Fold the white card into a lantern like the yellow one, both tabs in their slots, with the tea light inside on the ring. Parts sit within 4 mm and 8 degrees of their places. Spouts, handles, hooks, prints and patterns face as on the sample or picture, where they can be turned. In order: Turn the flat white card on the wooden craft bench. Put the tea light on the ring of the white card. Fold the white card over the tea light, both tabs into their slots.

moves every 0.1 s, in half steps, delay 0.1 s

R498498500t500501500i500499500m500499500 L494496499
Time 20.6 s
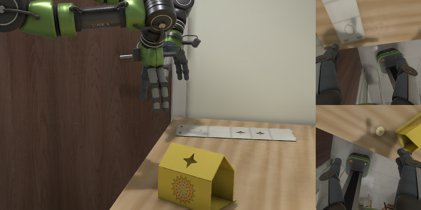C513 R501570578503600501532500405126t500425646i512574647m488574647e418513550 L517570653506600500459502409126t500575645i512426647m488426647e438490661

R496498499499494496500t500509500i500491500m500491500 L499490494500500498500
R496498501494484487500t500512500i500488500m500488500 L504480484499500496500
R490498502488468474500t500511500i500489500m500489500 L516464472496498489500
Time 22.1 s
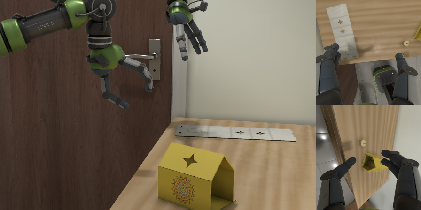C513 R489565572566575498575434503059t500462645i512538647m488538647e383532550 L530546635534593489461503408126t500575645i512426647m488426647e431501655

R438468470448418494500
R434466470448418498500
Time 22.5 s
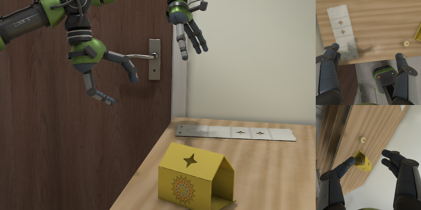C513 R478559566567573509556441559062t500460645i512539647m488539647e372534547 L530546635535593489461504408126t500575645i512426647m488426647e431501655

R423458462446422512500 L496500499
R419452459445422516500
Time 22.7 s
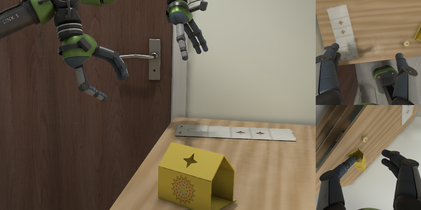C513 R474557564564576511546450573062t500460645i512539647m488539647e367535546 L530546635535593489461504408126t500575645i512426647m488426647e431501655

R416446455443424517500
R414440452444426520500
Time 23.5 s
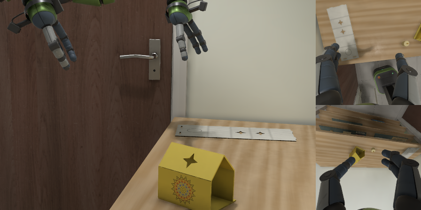C513 R451541551541591506488499599062t500460645i512539647m488539647e356536542 L530546635535593489461504408126t500575645i512426647m488426647e431501655

hold
hold
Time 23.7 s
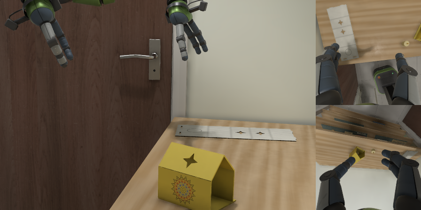C513 R451541551540591505486500599062t500460645i512539647m488539647e356536542 L530546635535593489461504408126t500575645i512426647m488426647e431501655

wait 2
R496498499 L496496499
L494496499
R496498499
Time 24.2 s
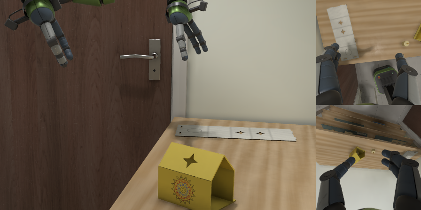C513 R450541551540591505486500599062t500460645i512539647m488539647e356536542 L530546635535593489461504408126t500575645i512426647m488426647e430501655

hold
hold
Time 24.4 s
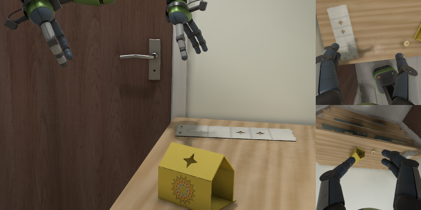C513 R450541551540591505486500599062t500460645i512539647m488539647e356536542 L529546635535593489461504408126t500575645i512426647m488426647e430501655

hold
B503498502
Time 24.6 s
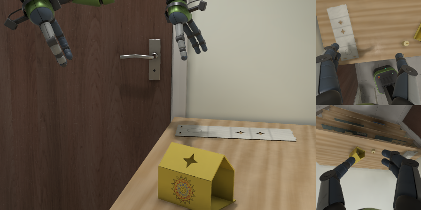C513 R450540551540591505486500599062t500460645i512539647m488539647e356536542 L529546635535593489461504408126t500575645i512426647m488426647e430501655

B510495509
B521489518
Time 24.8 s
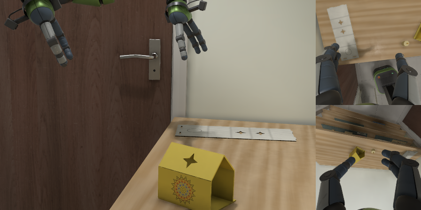C513 R453540552541591506485500599062t500460645i512539647m488539647e358536541 L530545637536593489463504407126t500575645i512426647m488426647e431501655

B531484526
B540480532
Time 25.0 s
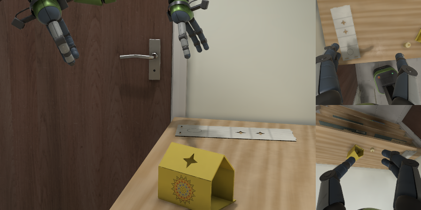C513 R459540553541591507482500598062t500460645i512539647m488539647e366536539 L534545640536593490465504406126t500575645i512426647m488426647e435501655

B547477538
B552475542
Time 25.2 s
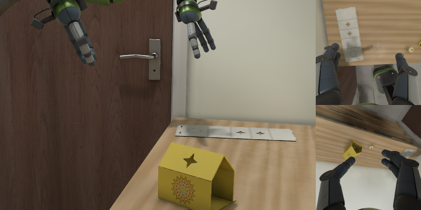C513 R472541554540591509477500597062t500460645i512539647m488539647e379536536 L542546646536593492470504405126t500575645i512426647m488426647e442501656

B553474544
B552475543
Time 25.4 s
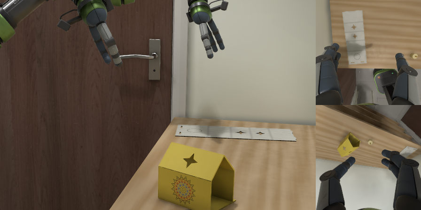C513 R490541558539591513469500595062t500460645i512539647m488539647e394536533 L552546655536593495478504402126t500575645i512426647m488426647e449501657

B549476541
B544479537
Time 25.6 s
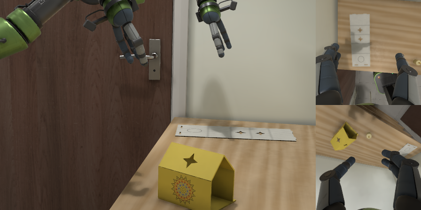C513 R499541561538591514465500594062t500460645i512539647m488539647e408536531 L557546660537593497483504402126t500575645i512426647m488426647e455501658

B537482531
B528486523
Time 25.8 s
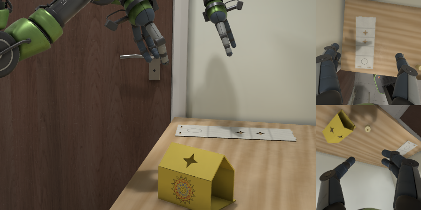C513 R511541565537591517459500591062t500460645i512539647m488539647e419536531 L563546668537593499488504401126t500575645i512426647m488426647e460502660

B518490515
hold
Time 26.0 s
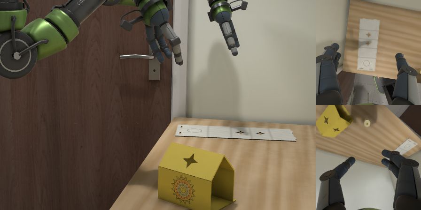C513 R515541567537591517458500591062t500460645i512539647m488539647e425535530 L565547670537593500490504401126t500575645i512426647m488426647e463502660

R490496500
hold
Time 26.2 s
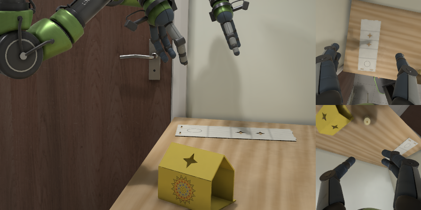C513 R513540566537591517458500591062t500460645i512539647m488539647e425536530 L564546670537593500490504401126t500575645i512426647m488426647e463502660

hold
hold
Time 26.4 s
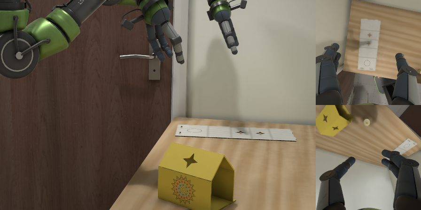C513 R512540567537591517458500591062t500460645i512539647m488539647e425535530 L563545670537593500490504401126t500575645i512426647m488426647e463502660

hold
hold
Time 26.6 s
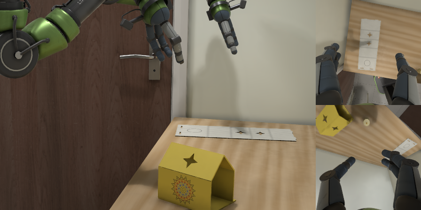C513 R513541567537591517458500591062t500460645i512539647m488539647e426536530 L564546671537593500490504401126t500575645i512426647m488426647e464501661

hold
hold
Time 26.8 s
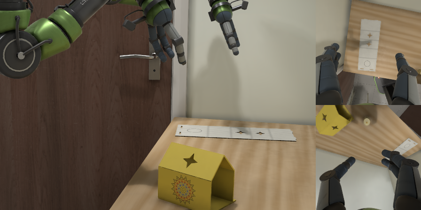C513 R514541567537591517458500591062t500460645i512539647m488539647e426536530 L565546670537593500490504401126t500575645i512426647m488426647e464501660

hold
hold
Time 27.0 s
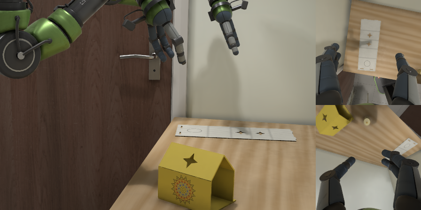C513 R513540567537591517458500591062t500460645i512539647m488539647e426536530 L564546670537593500490504401126t500575645i512426647m488426647e463501660

hold
hold
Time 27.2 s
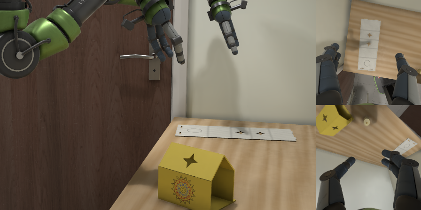C513 R513540567537591517458500591062t500460645i512539647m488539647e426536530 L564546670537593500490504401126t500575645i512426647m488426647e464501660

hold
R498504500 L496504497
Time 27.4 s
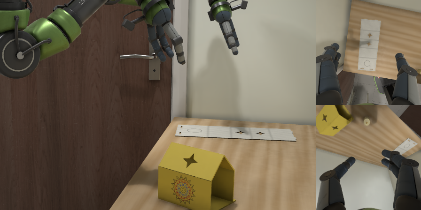C513 R514541567537591517458500591062t500460645i512539647m488539647e426536530 L564546670537593500490504401126t500575645i512426647m488426647e464501660

R496514499e502514502 L496512499e502512500
R496526499e502530502 L496526499e502526500
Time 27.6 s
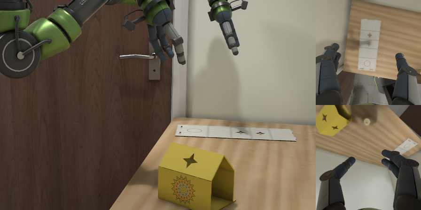C513 R513542567537591517458500591062t500460645i512539647m488539647e425536530 L564547670537593500490504401126t500575645i512426647m488426647e463502660

R496540497e504546503 L498540500e504540501
R498552498e502552502 L498552500e504548501
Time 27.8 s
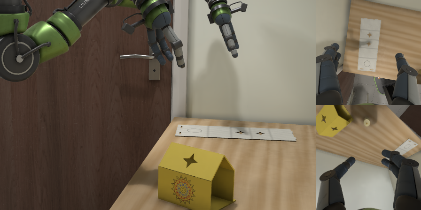C513 R513545567537591517458500591062t500460645i512539647m488539647e425539530 L564551670537593500490504401126t500575645i512426647m488426647e463505660

R500564500e498556500 L498562500e502552500
R498564500e498556498 L498564498e502554500
